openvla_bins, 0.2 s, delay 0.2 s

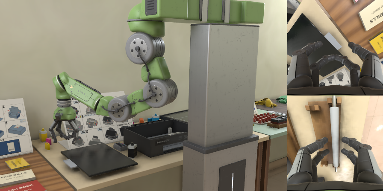R 552 226 1842, -1 99 17, 53 14 -84, 34, tips 18 -25 147, 18 25 147, -18 25 147, -18 -25 146. L -340 193 1355, 0 99 17, -99 -2 13, 66, tips 18 41 146, 18 -41 146, -18 -5 139, -18 5 139. Base. Camera 567, 0 -99 -17

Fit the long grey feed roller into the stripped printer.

128 128 128 128 128 128 69 128 128 128 128 128 128 128 128 128 128 128 128 128 128 128 128 128 128 134 128 128 128 128 128 128 128 128 128 128 128 128 128 128 128
